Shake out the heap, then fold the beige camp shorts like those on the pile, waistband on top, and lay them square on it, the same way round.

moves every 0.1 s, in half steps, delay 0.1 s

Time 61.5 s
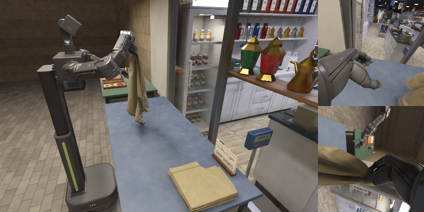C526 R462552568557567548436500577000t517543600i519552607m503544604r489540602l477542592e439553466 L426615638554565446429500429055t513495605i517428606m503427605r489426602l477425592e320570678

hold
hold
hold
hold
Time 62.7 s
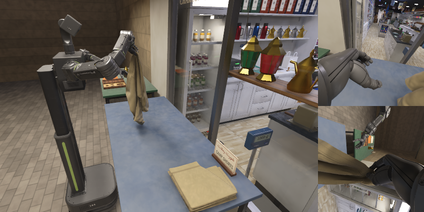C526 R462552568557567548436500577000t517543600i519552607m503544604r489540602l477542592e439553466 L426615638554565446429500429055t513495605i517428606m503427605r489426602l477425592e320570678

hold
hold
hold
hold
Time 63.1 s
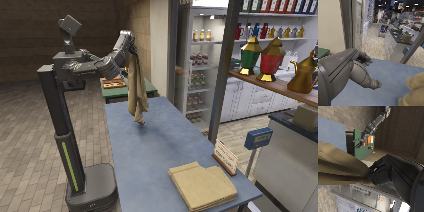C526 R462552568557567548436500577000t517543600i519552607m503544604r489540602l477542592e439553466 L426615638554565446429500429055t513495605i517428606m503427605r489426602l477425592e320570678

hold
hold
hold
L508502473496508499500r500501500
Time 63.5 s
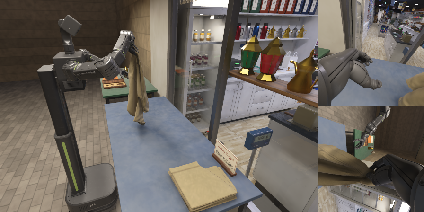C526 R462552568557567548436500577000t517543600i519552607m503544604r489540602l477542592e439553466 L426615638554565446429500429055t513495605i517428606m503427605r489426602l477425592e320570678

L516506449491516495500t500497500i500501500m500501500l500501500
L526508428486522493500t500499500
L528510421484526492500t500495500i500502500m500502500r500501500
L528512421484526492500t500486499i500507500m500505500
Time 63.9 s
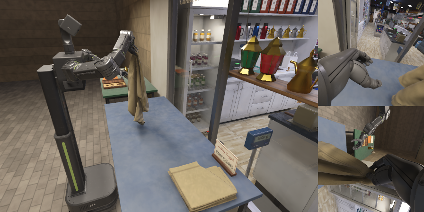C526 R462552568557567547436500577000t517543600i519552607m503544604r489540602l477542592e439553466 L429615631551561439424499435052t513493605i517428606m503428605r489427602l477426592e325571679

L527512420484526492500t500499500i500500499m500501500r500501500
L524512421484526490500t500504500i500498500m500499500e569512504
L523512423484526490500t499506500i500498500m500499500r500502500l500502500
L523514425484528490500t500503500i500499500m500499500r500501500l500501500
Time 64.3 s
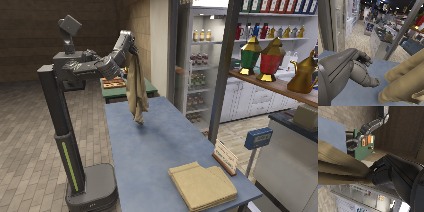C526 R462552568557567547436500577000t517543600i519552607m503544604r489540602l477542592e439553466 L433617620545554429416497445046t513489605i517430605m503430605r489428602l477426592e335572680

L522514427484528492500m501500500l500501500e555540494
L521514429484526492500e550548492
L520514433484526492500r500501500e545556488
L519514435484526492500i500501500m500501500e542564483
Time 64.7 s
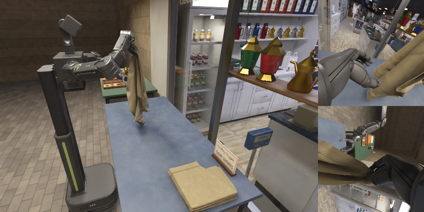C526 R462552568557567548436500577000t517543600i519552607m503544604r489540602l477542592e439553466 L437619608536545418409497459050t513492605i517429605m504429605r489429602l477428592e344577679

L519514437484526490500i500501500m499500500l500501500
L519514437484526490500t500495500i500503500m499501500
L518514438484524490500t500499500i500501500
L517514440t500494499i500504500m500503500
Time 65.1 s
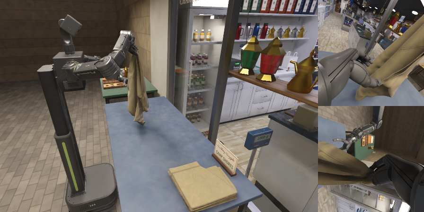C526 R462552568557567547436500577000t517543600i519552607m503544604r489540602l477542592e439553466 L440621598526537411404499472048t513491605i517430605m503430605r489430602l477429592e351587677

L515514442493510495500t500502500i500499500m500501500
L512514443
L510514444m500499500
L509516446500500500500
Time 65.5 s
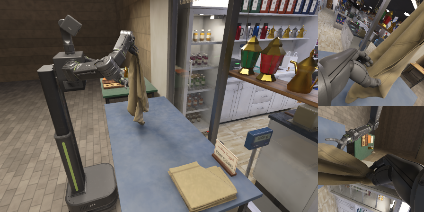C526 R462552568557567547436500577000t517543600i519552607m503544604r489540602l477542592e439553466 L443623589519531407402500480046t513490605i517431605m503431605r489430602l477429592e357594673

L508516448
L506516449
L504516453
L502512465
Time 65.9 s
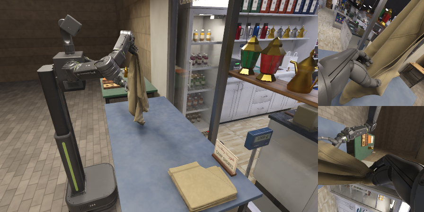C526 R462552568557567548436500577000t517543600i519552607m503544604r489540602l477542592e438553466 L445627580519531407402500480048t513491605i517430605m503431605r489430602l477429592e362599669

hold
hold
hold
hold
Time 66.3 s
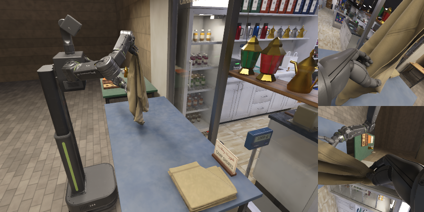C526 R462552568557567548436500577000t517543600i519552607m503544604r489540602l477542592e438553466 L445628576519532407402500480048t513491605i517430605m503431605r489430602l477429592e364602667

hold
hold
hold
hold
hold
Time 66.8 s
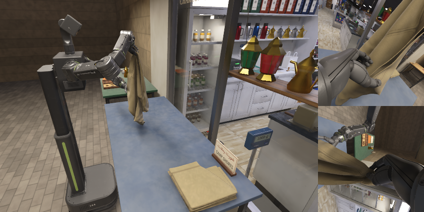C526 R462552568557567548436500577000t517543600i519552607m503544604r489540602l477542592e438553466 L445628576519532407402500480048t513491605i517430605m503431605r489430602l477429592e364602667

hold
hold
hold
hold
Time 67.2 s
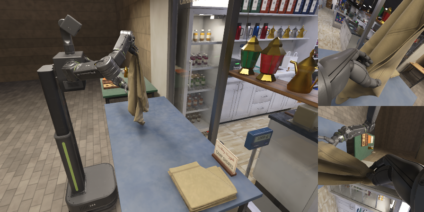C526 R462552568557567548436500577000t517543600i519552607m503544604r489540602l477542592e438553466 L445628576519532407402500480048t513491605i517430605m503431605r489430602l477429592e364602667

hold
hold
hold
hold
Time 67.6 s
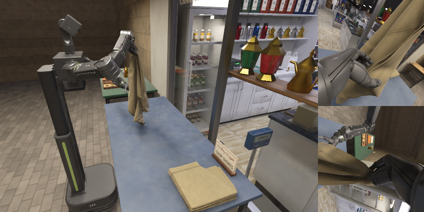C526 R462552568557567548436500577000t517543600i519552607m503544604r489540602l477542592e438553466 L445628576519532407402500480048t513491605i517430605m503431605r489430602l477429592e364602667

hold
hold
hold
hold
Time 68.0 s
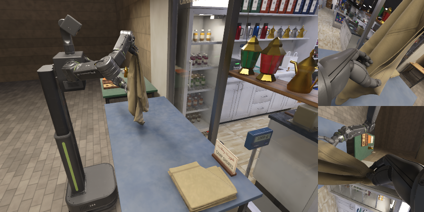C526 R462552568557567548436500577000t517543600i519552607m503544604r489540602l477542592e438553466 L445628576519532407402500480048t513491605i517430605m503431605r489430602l477429592e364602667

hold
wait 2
L499500496t500498500i500503500m500502500r500503500l500502500
L499500491t500492499i500505500r500505500l500505500
L500502489t500499500i500502500r500502500l500501500
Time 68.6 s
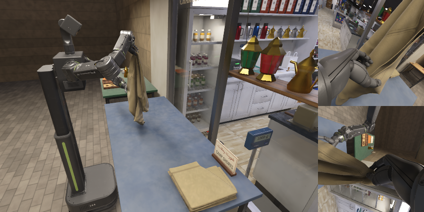C526 R462552568557567548436500577000t517543600i519552607m503544604r489540602l477542592e438553466 L445628576519531407402500480047t513491605i517431605m503431605r489430602l477429592e364602667

L499502491t500498500i500502500m500501500r500503500l499502500
Lt501483497i500510499m500506499r500506500l499506500
Lt500498500i500502500m500502500r500501500l500501500
Lm500501500l500499500
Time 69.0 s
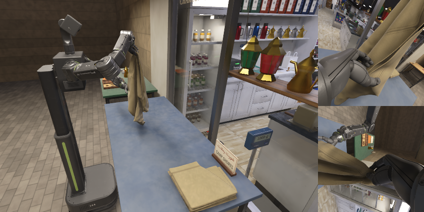C526 R462552568557567548436500577000t517543600i519552607m503544604r489540602l477542592e438553466 L445628575519531407402500480035t513483604i517437605m503434605r489436602l477434592e365603666

Lt499504500i500499500r500502500l500502500
Lt500501500m500503500r500502500l500502500
Lt500497500i500504500m500505500r500505500l500504500
Lr500503500l500503500
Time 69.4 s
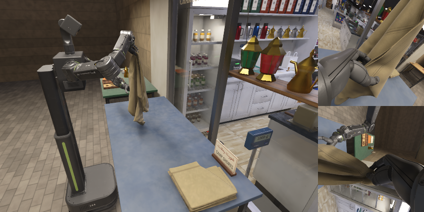C526 R462552568557567548436500577000t517543600i519552607m503544604r489540602l477542592e438553466 L445628575519531407402500480034t513483604i517438605m503436605r489437602l477436592e365603666

Lt500495500m500501500
Lt501483496i500508498m500503499r500504500l500505500
Lt500497500i500503500m500504500r500503500l500503500
Lt501491497i500506499m500504499r500505500l500505500
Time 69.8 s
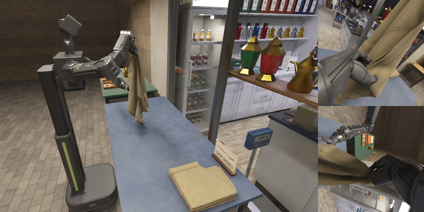C526 R462552568557567548436500577000t517543600i519552607m503544604r489540602l477542592e438553466 L445628575519532407402500480022t513476604i517443605m503440605r489441602l477440592e365603666

Lt499506502i500498501m500500501r500501500l500500499
Lt500497500i500502500m500501500r500503500l500503500
Lt501487496i500507498m500504499r500503500l500503500
Lt500502500i500501500m500503500r500501500l500501500
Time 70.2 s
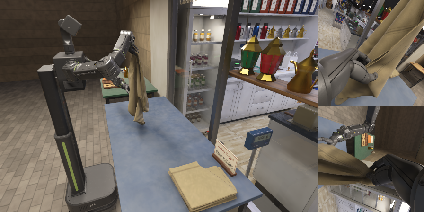C526 R462552568557567548436500577000t517543600i519552607m503544604r489540602l477542592e438553466 L445628575519532407402500480017t513473604i517445605m503443605r489445602l477443591e365603666

Lt500493498i500504499m500503499r500503500l500503500
Lt500493498i500504499m500502499r500503500l500503500
Lt502481491i500510496m500505498
Lt504472483i499516493m501509497r500502500l500502500
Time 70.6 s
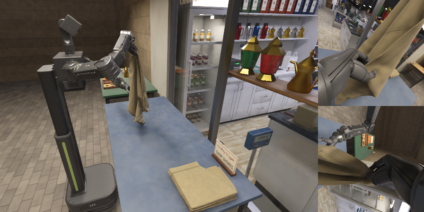C526 R462552568557567548436500577000t517543600i519552607m503544604r489540602l477542592e438553466 L445628575519532407402500480006t513467602i517450604m503447604r489448602l477446592e365603666

Lt505472481i499518492m501509497r500502500l500502500
Lt505472481i500519492
Lt506472481i501521491m500508497r500502500l500502500
Lt505472481m500508497r500502500l500502500
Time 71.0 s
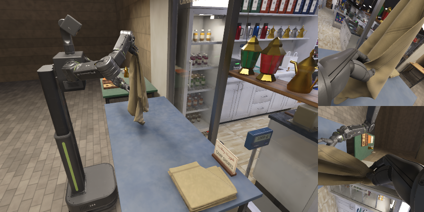C526 R462552568557567548436500577000t517543600i519552607m503544604r489540602l477542592e438553466 L445628575519531407402500480000t513461600i518449604m504451603r489451602l477449592e365603666

Li499523489m500509496r500502500l500502500
Lt506472481i499524489m501510496r500502500l500502500
Lr500502500l500502500
hold
Lt505472480i498525489
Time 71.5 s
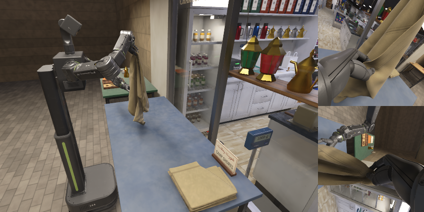C526 R462552568557567548436500577000t517543600i519552607m503544604r489540602l477542592e438553466 L445628575519531407402500480000t513459600i518448605m504451604r489454602l477453592e365603666

Lm500511495r500501500l500501500
Lt505471479i498525488
Li497525488r500501500l500501500
Lr500501500l500501500
Li498526488r500501500
Lm501511495
Lr500501500l500501500
Lt506471479i498526487
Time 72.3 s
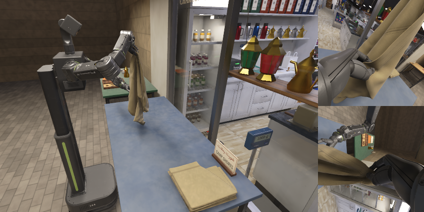C526 R462552568557567548436500577000t517543600i519552607m503544604r489540602l477542592e438553466 L445628575519531407402500480000t513459600i518449606m504451605r489456602l477454592e365603666

Lm500512495
hold
Lm500512494r500501500
Lt506470479i497527487l500501500
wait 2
Lt506471478m502512494r500501500
hold
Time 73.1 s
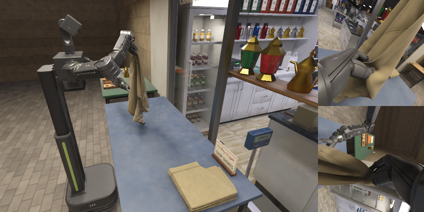C526 R462552568557567548436500577000t517543600i518552607m503543604r489540602l477542592e438553466 L445628575519531407402500480000t513457601i519448606m502452605r489457602l477456592e365603666

R499496497500502500500 L497496503502498501500
R503492492500512506500 L498484518508494503500
R507486488497522514500 L496470535513492505500
R510482484497532520500 L496458547517488506500
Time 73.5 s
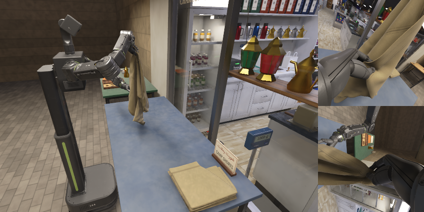C526 R462552568557568547437500578000t517543600i518552607m503543604r489540602l477542592e438553466 L445628575520532408402500479000t514458601i520448606m505452605r489458602l477456592e365602666

R511482483496536522500 L496452554519488507500
R511484483496536522500 L496450554521486507500
R512484483494536521500 L496450552521486507500
R512486483494536521500e495474507 L497450550521486507500
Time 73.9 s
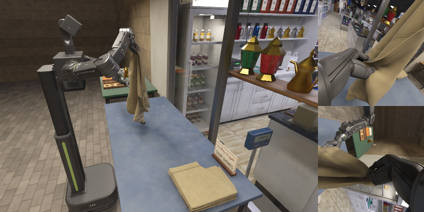C526 R465550565556575535452495587000t517543601i518552607m503543604r489540602l477542592e438550466 L445622583525542413404499472000t514458601i520448606m505452605r489458602l477456592e365590672

R514488486496538522500e495474507 L498448548521486507500
R512490485496538522500e495474507 L498448548521486507500
R511492487496538522500 L499448544520486509500
R511492487496536522500 L499450544520486509500
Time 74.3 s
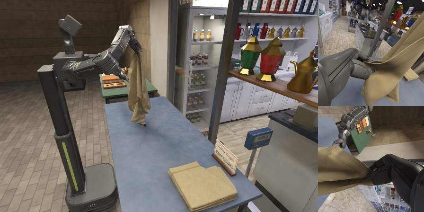C526 R467549562553581524468493595000t517543601i518552607m503543604r489540602l477542592e437547467 L446615591529551419406499466000t514458601i520448606m505452605r489458602l477456592e363578675

R510494489496536522500 L500452542521486507500
R510496491496536522500 L500452540521486507500
R511498493496536524500 L499454538521486507500
R511498493494536523500 L500454536521486507500
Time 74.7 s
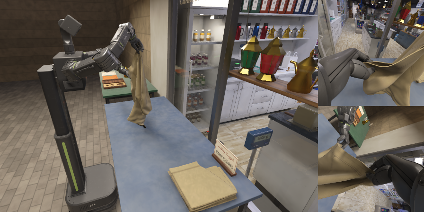C526 R469548560546588513488492599000t517543601i518552607m503543604r489540602l477542592e437544468 L446608598533561427409499458000t514458601i520449606m505452605r489458602l477456592e362568676

R511498493496536522500e495470515 L500456536521488507500
R509500493501538520500e490472505 L502456535523494506500
R508502490508538518500e487478495 L502456535524500504500
R508504490513538517500 L503456533526506505500e488448498
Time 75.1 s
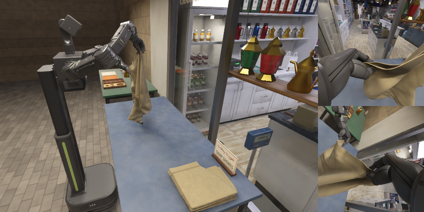C526 R471549559535594502511494599000t517543601i518552607m503543604r489540602l477542592e436540470 L447601605535570438413500452000t514458601i520449606m505452605r489458602l477456592e360561676

R508506490515538516500 L501454532526508505500
R508508490516538514500 L501452532526510505500
R508510490516538514500 L503452533526510505500
R508512490516536514500 L503450533526510503500
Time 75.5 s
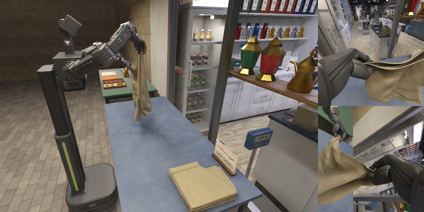C526 R472550557527596502532489594000t517543601i519552607m503543604r489540602l477542592e435539468 L447594611531579447411504455000t514458601i520449606m505452605r489458602l477456592e358553676

R508514490515536516500 L503450533526510503500
R508518490515538516500 L502448530525510502500
R508520490517538517500 L502448530524510504500
R507522492517538517500 L502446529524510504500
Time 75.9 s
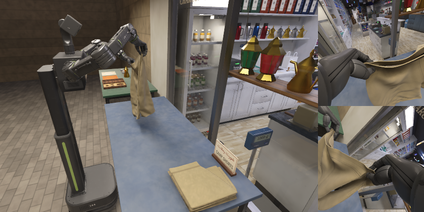C526 R474553556519598506551485585000t517543601i519552607m503543604r489540602l477542592e434540467 L448587616526586457408508461000t514458601i520449606m505452605r489458602l477456592e357548675

R507524492515538516500 L502446529526510505500e498464489
R505528493515538516500e496504492 L503444527526510503500
R505530493516538514500 L503442527526510503500
R502530494516536514500 L504442525526510503500
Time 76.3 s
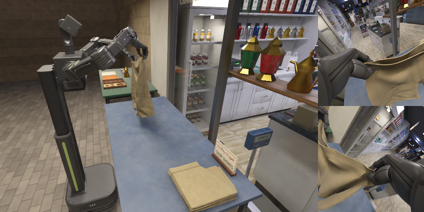C526 R475557555512599511569484571000t517543601i519552607m503543604r489540602l477542592e434541465 L449579621522592468406511467000t514458601i520449606m505452605r489458602l477456592e356543673

R501534496516536514500 L505442523526510505500
R503536499515536516500 L506442519526510505500
R503536499515534516500 L507446517524508504500
R501526498511526510500 L505460510516506502500
